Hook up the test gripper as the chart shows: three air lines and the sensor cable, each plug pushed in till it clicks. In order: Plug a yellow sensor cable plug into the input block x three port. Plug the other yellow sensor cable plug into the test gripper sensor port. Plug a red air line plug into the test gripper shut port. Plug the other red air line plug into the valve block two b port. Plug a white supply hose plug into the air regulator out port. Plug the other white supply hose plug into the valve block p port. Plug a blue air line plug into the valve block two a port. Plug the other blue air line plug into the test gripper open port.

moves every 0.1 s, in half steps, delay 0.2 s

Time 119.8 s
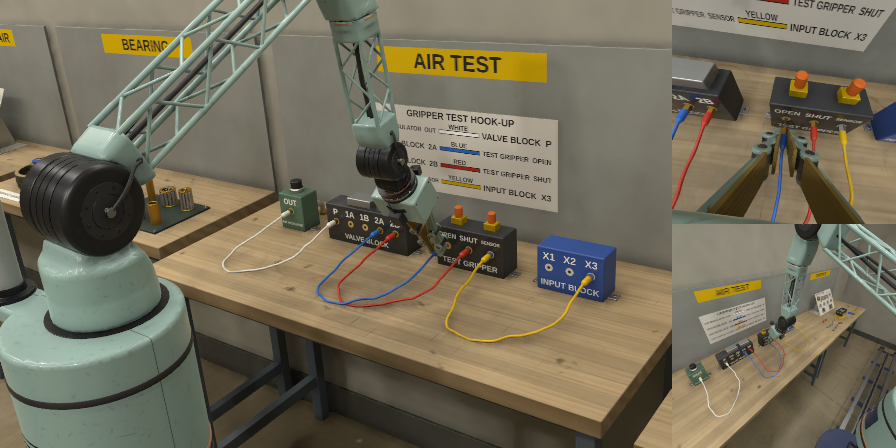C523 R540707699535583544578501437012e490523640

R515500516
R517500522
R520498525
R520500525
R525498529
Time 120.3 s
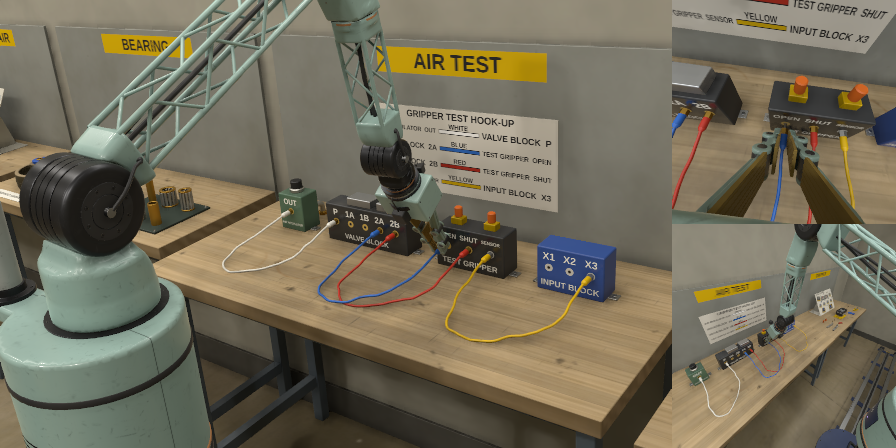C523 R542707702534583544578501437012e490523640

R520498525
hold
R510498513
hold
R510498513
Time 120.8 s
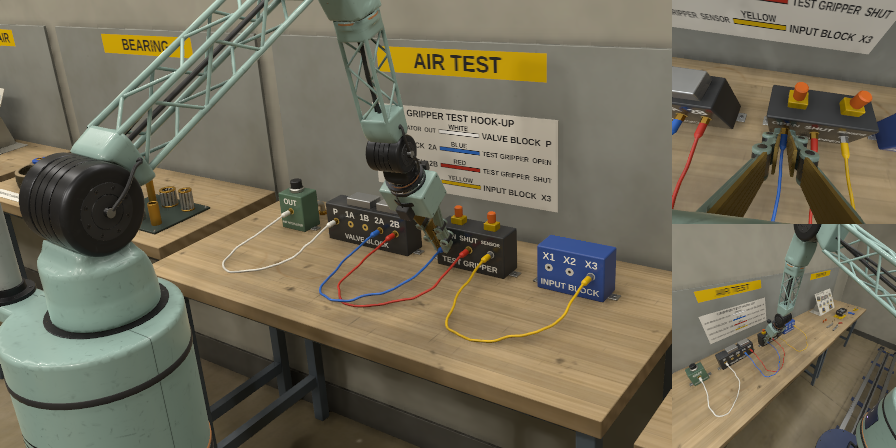C523 R544708704534584543578501437012e491525641

R505498505
R500498500
R500498498
hold
hold
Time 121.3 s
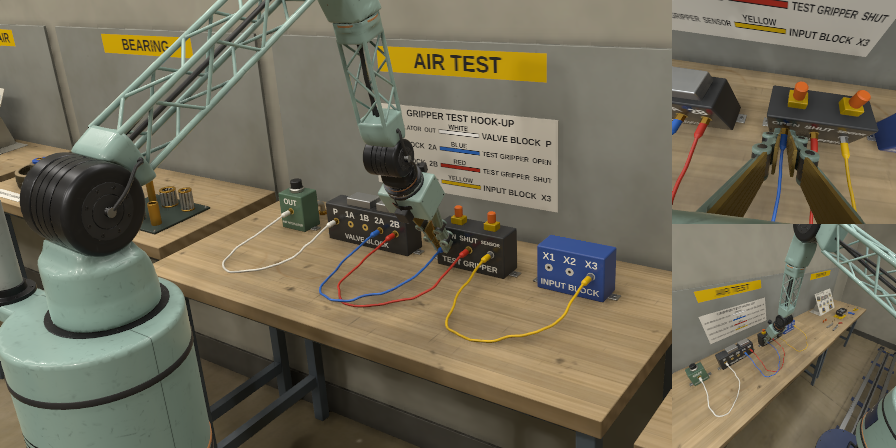C523 R544708704535583544578501437012e491525641

R500500500
hold
R500500500
hold
R500500500502500498512
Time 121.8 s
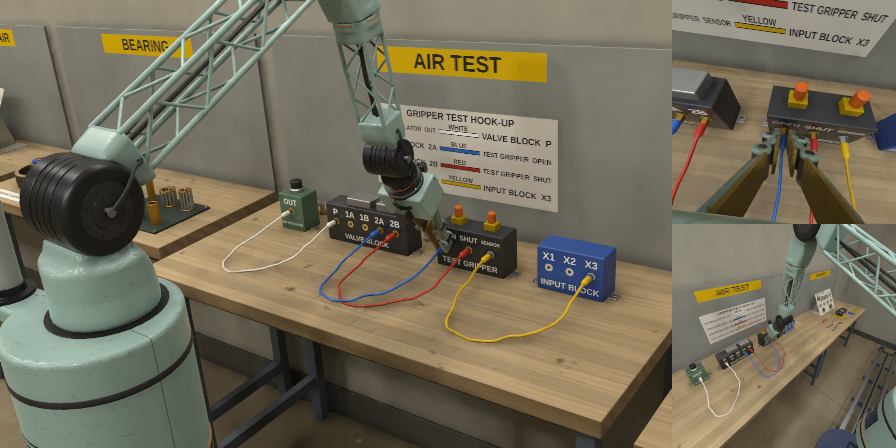C523 R544707704534583544578501437012e491525641

hold
hold
R500500500
hold
hold
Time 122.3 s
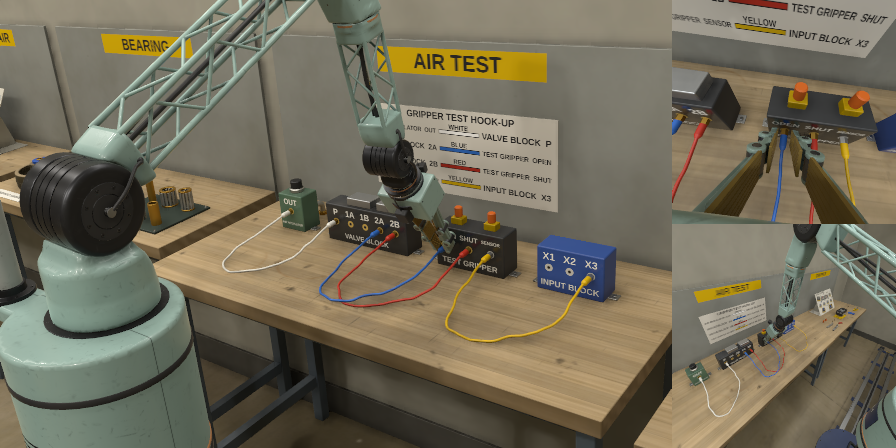C523 R544707704535582544578501437025e491525641

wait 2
R493482491500500500515
R485462482
R475438469
R470430462498500502500
R465426457
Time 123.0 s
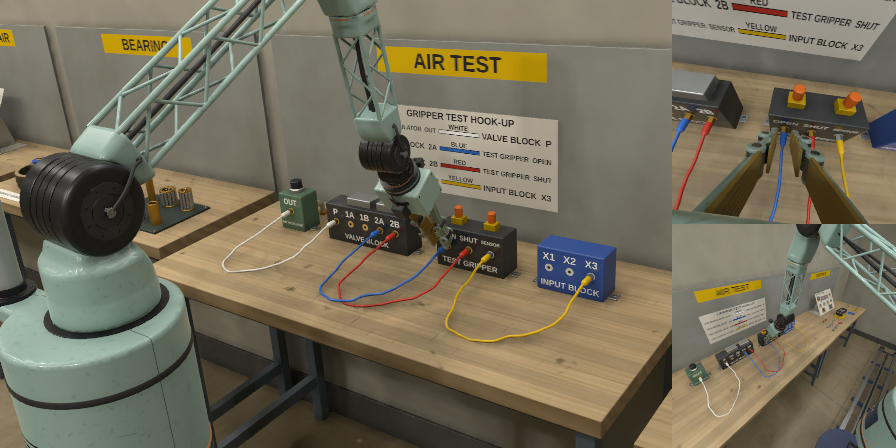C523 R542702701535582545578501437030e489521639

R462428453
R460432451
R460434449
R465442455
R470452462
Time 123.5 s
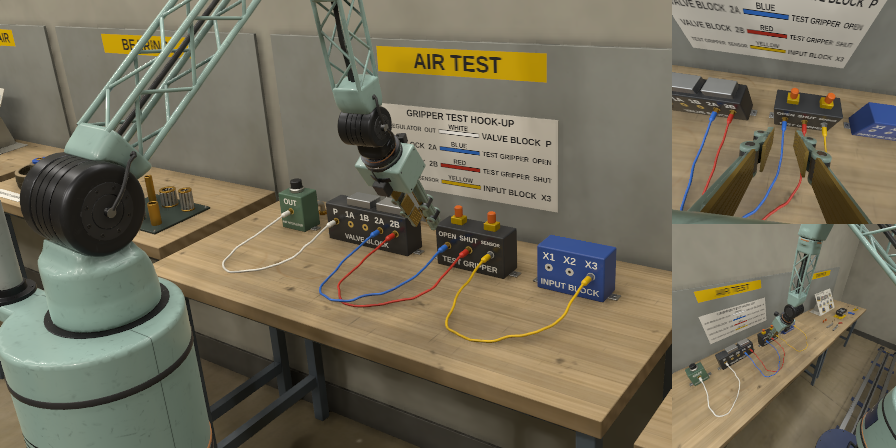C523 R531683689535582544578501437040e481501629

R477466471
R485474480
R493486491
hold
hold
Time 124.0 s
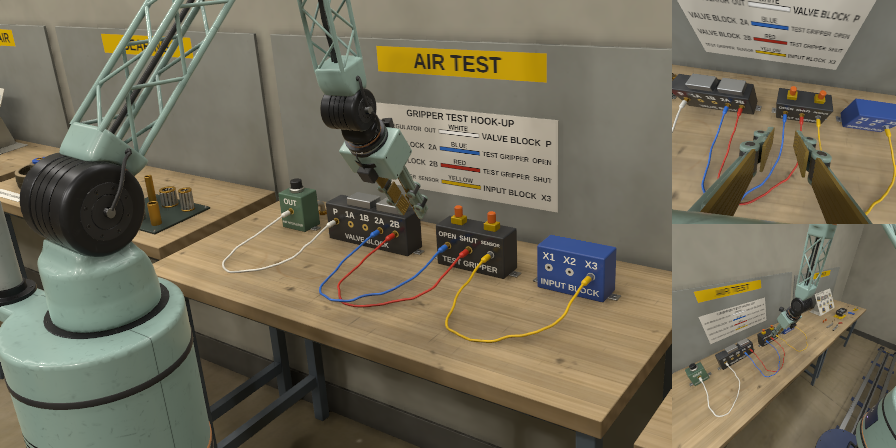C523 R525672681535583544578501437040e474489621

hold
hold
hold
hold
hold
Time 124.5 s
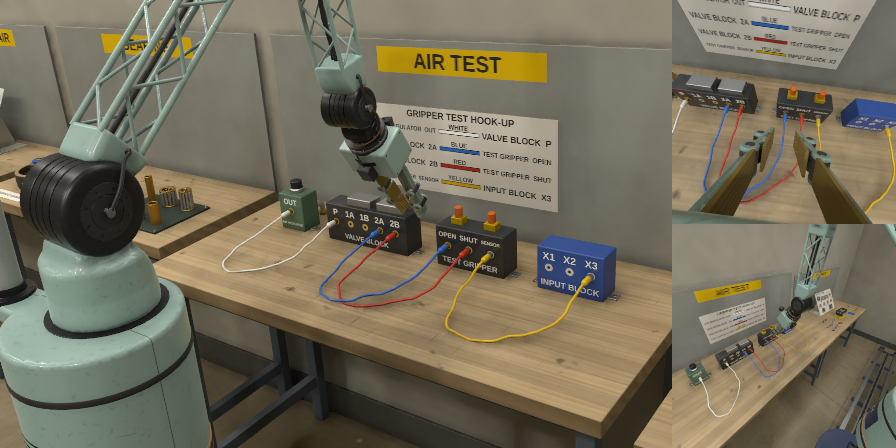C523 R525672681534583544578501437040e474488621

hold
hold
hold
hold
hold
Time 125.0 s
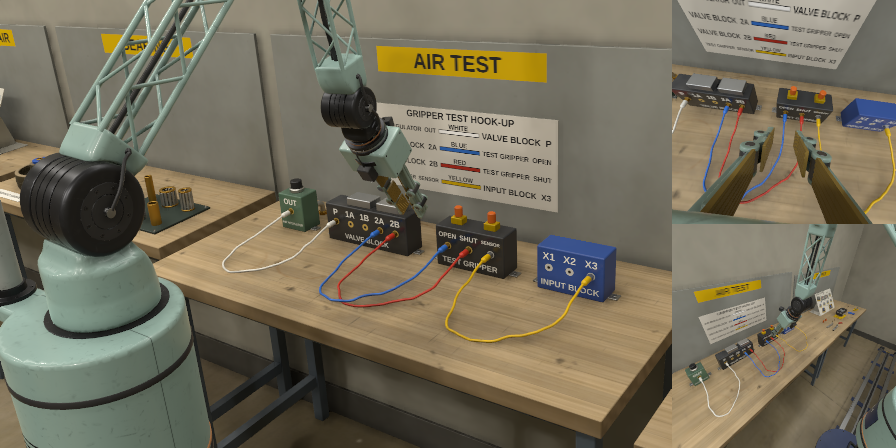C523 R525672681534583544578501437040e474488621

done
